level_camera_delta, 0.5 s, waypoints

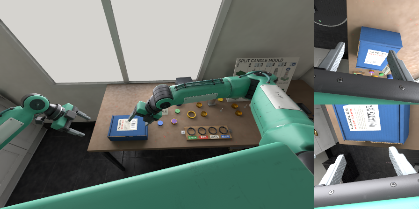R -88 523 303, -53 85 -2, 84 53 2, 80. L -358 543 287, 45 89 2, -3 -1 100, 79. Base. Head -12 52. Camera 708, 0 79 61, 100 0 0

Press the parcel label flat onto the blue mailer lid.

R523492494499500500500 L498499498500500500500 B500500500 E500500
